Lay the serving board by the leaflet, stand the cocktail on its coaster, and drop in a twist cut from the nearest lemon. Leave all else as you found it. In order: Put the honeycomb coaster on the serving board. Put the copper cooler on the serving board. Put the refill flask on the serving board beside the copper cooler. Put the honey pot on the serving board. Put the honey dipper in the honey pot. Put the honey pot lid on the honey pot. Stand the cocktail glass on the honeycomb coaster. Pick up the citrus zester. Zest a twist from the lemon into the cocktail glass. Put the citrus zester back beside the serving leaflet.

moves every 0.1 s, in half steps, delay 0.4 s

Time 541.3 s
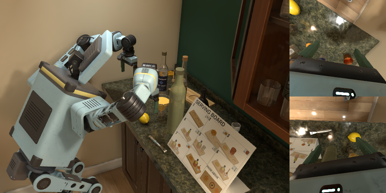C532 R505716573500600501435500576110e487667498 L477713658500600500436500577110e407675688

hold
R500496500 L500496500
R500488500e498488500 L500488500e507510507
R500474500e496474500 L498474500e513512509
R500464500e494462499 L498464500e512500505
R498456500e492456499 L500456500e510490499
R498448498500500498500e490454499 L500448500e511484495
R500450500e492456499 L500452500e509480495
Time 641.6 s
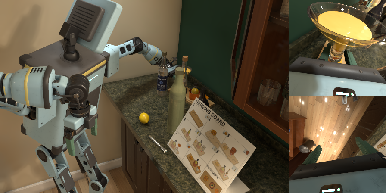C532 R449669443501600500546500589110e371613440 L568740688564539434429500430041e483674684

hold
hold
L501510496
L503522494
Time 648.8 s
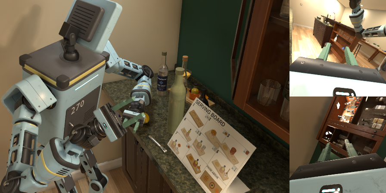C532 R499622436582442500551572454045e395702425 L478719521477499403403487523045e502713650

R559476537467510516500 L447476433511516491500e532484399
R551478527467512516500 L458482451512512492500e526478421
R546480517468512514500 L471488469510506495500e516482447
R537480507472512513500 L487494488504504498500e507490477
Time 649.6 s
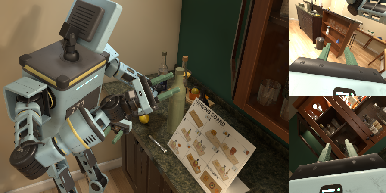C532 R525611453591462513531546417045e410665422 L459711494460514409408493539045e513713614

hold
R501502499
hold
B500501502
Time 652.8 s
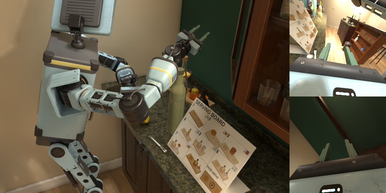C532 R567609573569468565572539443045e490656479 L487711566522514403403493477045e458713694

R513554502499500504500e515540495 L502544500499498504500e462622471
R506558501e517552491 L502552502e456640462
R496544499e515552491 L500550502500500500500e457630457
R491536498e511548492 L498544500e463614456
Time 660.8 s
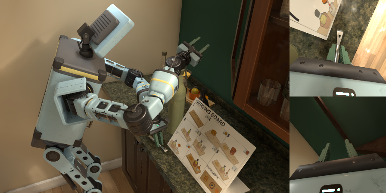C532 R569624574569470565571540443045e494668478 L521760546522593470417501444016e485707636

R479508556496524505500 L494442517499502491500
R466508560496530505500 L491438529496504481500
R454510558495532507500 L488434543491502473500
R446512546495532507500 L486426553485500471500
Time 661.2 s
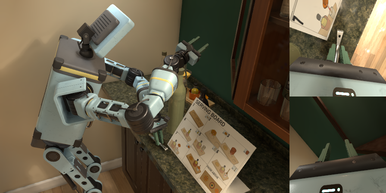C532 R568624579574472561567541438045e496667481 L521754547522593469418501443015e486704637

R443512532496532505500 L486420559478498472500
R446510518499528504500 L489416562474496477500e494486599
R457508511499520504500 L490416565473496486500e486488598
R474506505499512502500 L490416565473496492500e480492593
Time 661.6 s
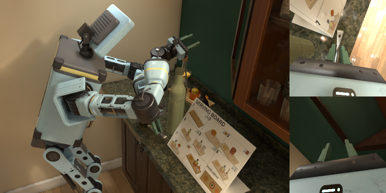C532 R559627591587478543549541423045e502662495 L519740555538585463418513444015e488700652

R489502500 L492416565472498496500e473494593
L495416569470500499500e469496593
L498414568470502506500e463492591
L502414567469506509500e460488583
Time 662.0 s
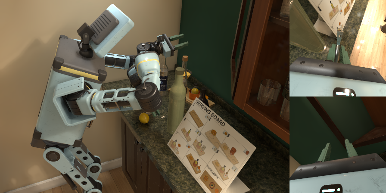C532 R549628594593480529535541416045e504658504 L516721569550570449422511439015e486697673

L507412565470508512500
L516416560470506516500
L527414553471506519500
L539416549472504523500
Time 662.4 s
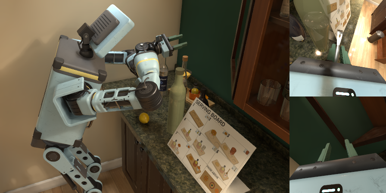C532 R549628594594480529535541416045e504658504 L516703584547558434421494439015e478695693

L549420545473500526500
L559424542475496527500
L567430536477492526500
L574432535479488526500
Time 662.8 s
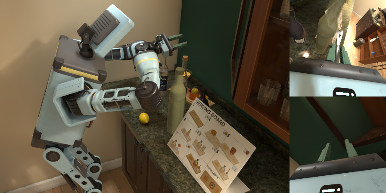C532 R549628594594480529535541416045e504658504 L521684596536549420421470446015e472693702

L580438533481484527500
L580436531482480525500
L579438528484476524500
L578438526485474522500
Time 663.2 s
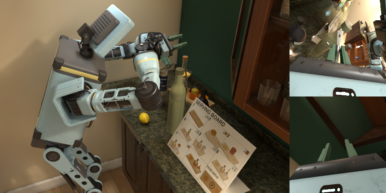C532 R549629594594480529535541416045e504658504 L535669604531541414433446450015e475689699

L575436522484474520500
L571436516485472518500
L567434510487470517500
L560432499487468517500
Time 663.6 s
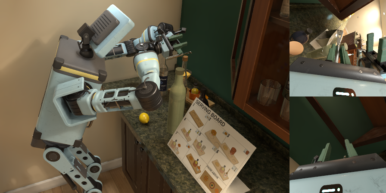C532 R549629594594480529535541416045e504658504 L553655610538537415453429448015e480679692

L553430486486468514500
L545432472487470512500
L535436460488472510500
L523444455491476507500
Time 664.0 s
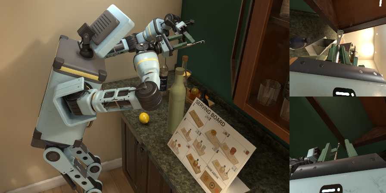C532 R549629594594480529535541416045e504658504 L567640613551534421475418448016e483667683

L512458457492482505500
L505476470495488502500
L503490486
hold
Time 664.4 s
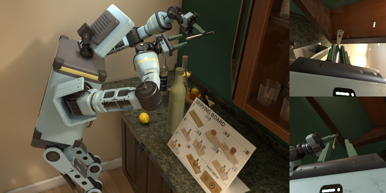C532 R549629594594480529535541416045e504658504 L575626605564532430491412453015e484654670

hold
R500500500
R509492499499500502500
R523480500496500505500
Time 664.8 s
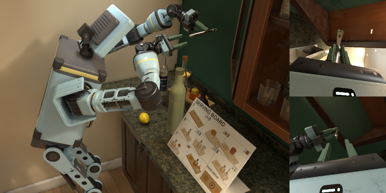C532 R549629594594480529535541416045e504658504 L576623601567531433495411454015e484651667

R541474505496498505500e494478504
R555478513499498504500e499488513
R562484517e504494523
R562488522499500502500e508500531
R555492519e506500528
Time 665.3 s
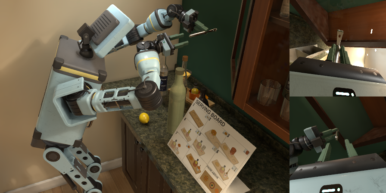C532 R553626594594482529534540415045e504655504 L576623601567531433495411454015e484651667

R544494515e506502524
R527494508
R512500502
hold
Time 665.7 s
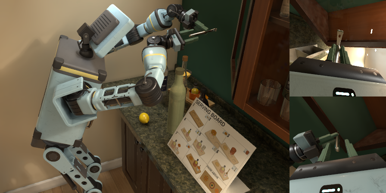C532 R566622598594484530534541415045e505655510 L576623601567531433495411454015e484651667

hold
R500502500500500500460
R502500501500500500460
R502500501500500500460
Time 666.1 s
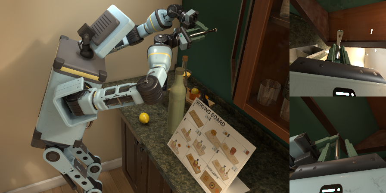C532 R571621599594484530534541415045e505655512 L576623602567531433495411454015e484651667

R499500502500500500470
hold
hold
hold
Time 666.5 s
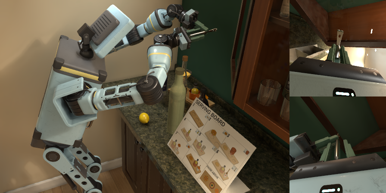C532 R571621599594484530534541415023e506655512 L576623601567531433495411454015e484651667

hold
R498500499 L500500500500500500522
hold
hold
hold
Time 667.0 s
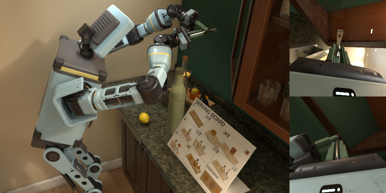C532 R571621599594484530534541415013e506655512 L576623601567531433495411454015e484651667

L493496506
L480490520
L464484538
L452484552502502501500
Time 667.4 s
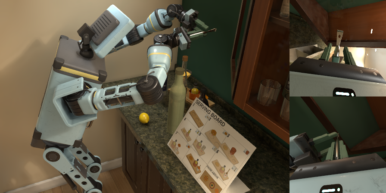C532 R571622599594484530534541415013e506655512 L576623601567531433495411454037e484651667

L453498561510504502500
L462524565525506503500
L473544560533510504500
L476552553534512507500
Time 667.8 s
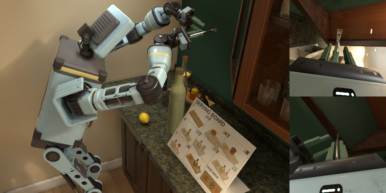C532 R571621599594484530534541415013e505655512 L569620609567531433495412453037e481652676

L475556548534512507500
L471556542532514506500
L467560535531516508503
L466562528531518508500
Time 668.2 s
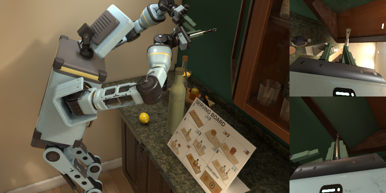C532 R571622599594484530534541415013e505655512 L562628622562547437494423436037e478653686

L461562517529520507506
L457564507528522506500
L452568497528522506506
L449568487528522504500
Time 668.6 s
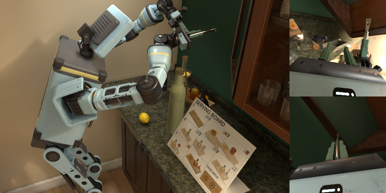C532 R571621599594484530534541415013e505655512 L555641630552564444488440421040e475655691

L447572477528524504506
L447574471526524504500
L445576464525526503506
L446578462523526500500
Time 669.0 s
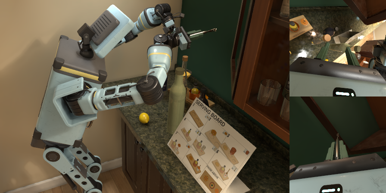C532 R571622599594484530534541415013e505655512 L545656630540577451476457413052e474659696

L447580460523528500505
L449582459523528502500e510518491
L454584459522528504506e511518489
L457584462520528503500
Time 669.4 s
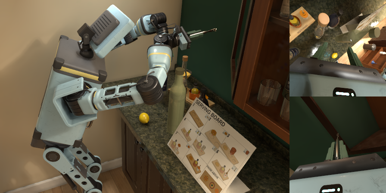C532 R571621599594484530534541415013e505655512 L533672623531586460460473412064e474664697

L460586465520530503506
L463580469519530505500
R500498500 L465578469519530505505
L466576472519530505500
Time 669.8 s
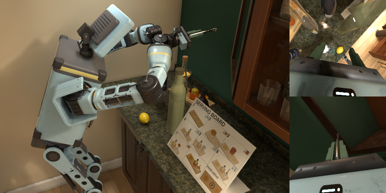C532 R571622599594484530534541415013e505655512 L522691615521593469442486420075e477668695

L467572475518530505500
L469568475518528505500
L468570477519530505500
L466570476519530505500
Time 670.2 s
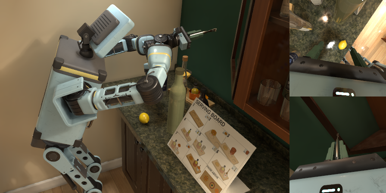C532 R571621599594484530534541415013e505655512 L514708608512597479425495434086e481674689

L466568476515530506503
L469568480513528505500
L476562484511522504500
L483552489507514503500
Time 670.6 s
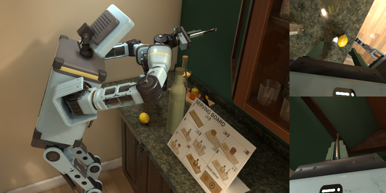C532 R571621599594484530534541415013e505655512 L507723603504600491412499452086e485679682

L492532493504508501500
L497514497
L500502500
hold
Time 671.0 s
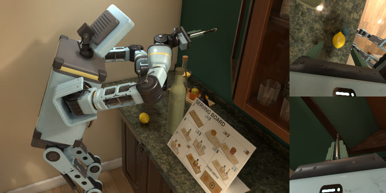C532 R571621599594484530534541415013e505655512 L502736600500600499405500467089e487684676

hold
L499516504500502500500
L496536505
L495550507501502498500e496518505
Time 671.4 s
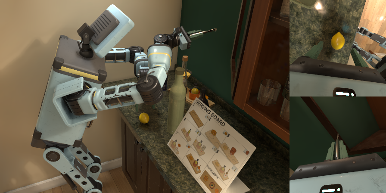C532 R571621599594484530534541415013e505655512 L501738599500600499405499469089e487685675

L497554507503504499500
L499550504
L499544502500500500500
L500532500
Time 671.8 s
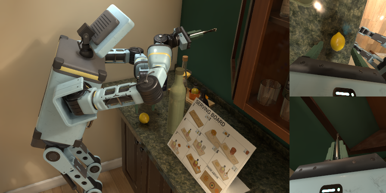C532 R571621599594484530534541415013e505655512 L501745600500600500405500470089e486688676

L500524500
L500514500
hold
hold
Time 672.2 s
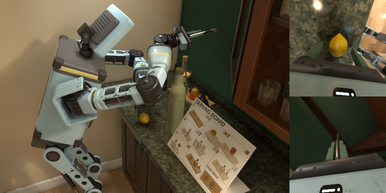C532 R571622599594484530534541415013e505655512 L500754601500600500404500471089e486693676

L500500500500500500494
hold
L500500500500500500494
L500498500500500500494
hold
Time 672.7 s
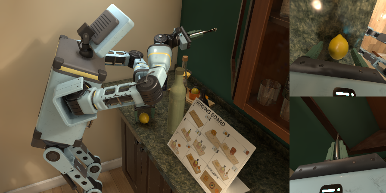C532 R571621599594484530534541415013e505655512 L500756601500600500404500471088e485694676

L500500500500500500494
hold
L500500500500500500494
hold
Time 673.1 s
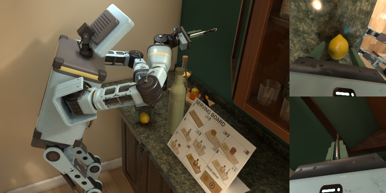C532 R571621599594484530534541415013e505655512 L500755601500600500404500471077e485694676

L500500500500500500494
hold
L500500500500500500494
hold
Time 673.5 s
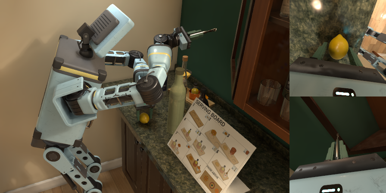C532 R571621599594484530534541415013e505655512 L500756601500600500404500471065e485694676

hold
L500496500500500500494
L500480500
L499458502
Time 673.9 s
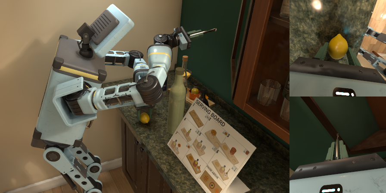C532 R571621599594484530534541415013e505655512 L500756601500600500404500471057e485694676

L496442511502504505504
L493434525506506511500
L490426543510508519500
L483418560512508526500
L481412566508500531500e489452534
